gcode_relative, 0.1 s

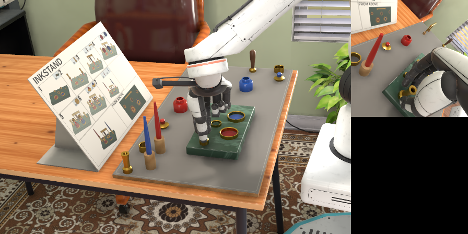R 447 169 820, -1 1 -100, 39 -92 -1, 21, tips 21 45 176, 33 88 178, 9 88 178, -14 56 92, -30 56 84. Camera -6 1199 1513, 40 -77 -50, -91 -41 -8

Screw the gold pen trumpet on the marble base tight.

G91 G1 X-0.2 Y-0.3 Z-0.5 A0.2 B0.0 C10.5 S20.8
